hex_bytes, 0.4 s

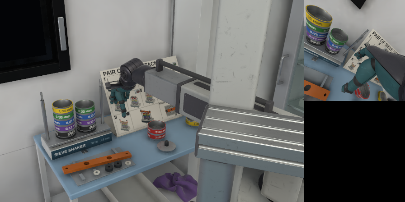R -122 626 1184, -1 100 0, -42 -1 91, 93, tips 15 -10 122, 24 104 119, 6 105 123, -8 31 78, -18 31 69. Base. Camera 814, 1 45 89, 100 -2 0

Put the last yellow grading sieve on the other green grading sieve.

37586C9708087FF8B50008008008008008008008008008008008008007FC80F80D800800800
